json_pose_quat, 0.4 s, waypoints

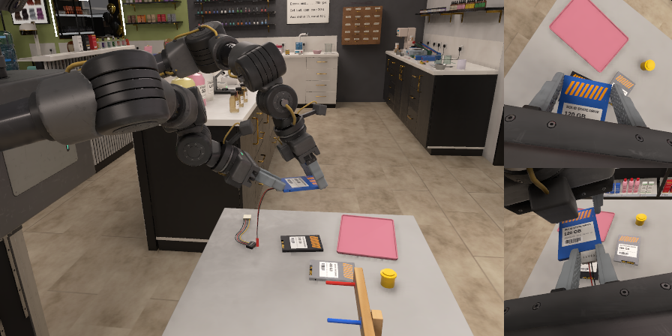R 609 110 187, 79 32 -53, 38 -92 0, 23. L 695 159 184, 41 16 -90, 37 -93 0, 69. Camera 688 -707 524, -15 93 -34, 99 15 -3
{"right": {"position": [0.609, 0.110, 0.187], "rotation": [0.093, -0.857, -0.171, -0.477], "gripper": 0.023}, "left": {"position": [0.695, 0.159, 0.184], "rotation": [0.043, -0.956, -0.185, -0.225], "gripper": 0.069}}

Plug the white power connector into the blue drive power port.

{"right": {"position": [0.608, 0.110, 0.188], "rotation": [0.094, -0.857, -0.173, -0.477], "gripper": 0.052}, "left": {"position": [0.695, 0.159, 0.183], "rotation": [0.044, -0.955, -0.186, -0.229], "gripper": 0.059}}
